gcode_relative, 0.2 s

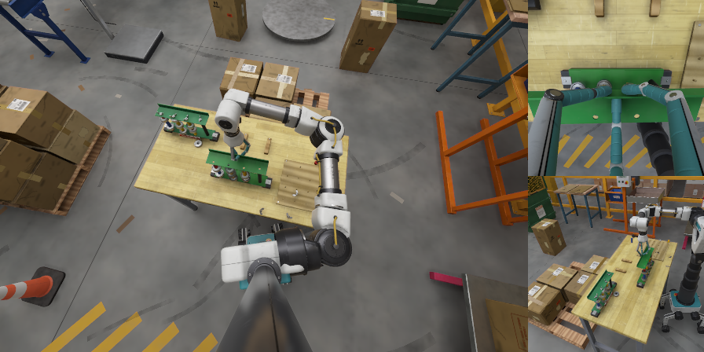R 481 57 222, 0 1 -100, -77 -64 0, 11, tips 0 -14 199, 14 9 200, -4 3 194. Base. Camera 45 -12 1046, 36 -5 -93, -13 -99 0

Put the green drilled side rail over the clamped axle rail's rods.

G91 G1 X-0.2 Y0.4 Z-0.2 A0.0 B0.2 C0.0 S8.8
